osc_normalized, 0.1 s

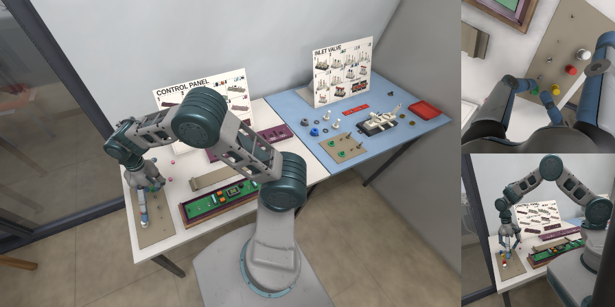R 460 272 69, 0 0 -100, 29 96 0, 16, tips 0 -18 158, 124 0 138, 0 18 158, -124 0 138. Base. Head -23 52. Camera 9 134 759, 56 -24 -79, -39 -92 0

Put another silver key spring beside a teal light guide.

[-0.014, 0.006, -0.052, 0.000, 0.000, 0.000, 0.79, 0.000, 0.000, 0.000, 0.000, 0.000, 0.000, 0.000, 0.000, 0.000, 0.000, 0.000, 0.000, 0.000, 0.000, 0.000, 0.000, 0.000]
